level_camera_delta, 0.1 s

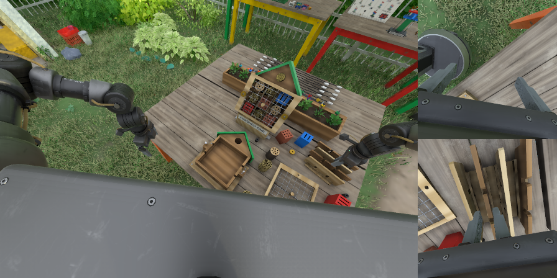R 646 677 235, 0 100 0, 76 0 65, 21. L -281 617 312, 1 100 0, 6 0 100, 110. Base. Camera 777, 0 88 48, 100 0 0

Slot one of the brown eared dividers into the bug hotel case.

R500500500 L501500500500500500500 B500500500
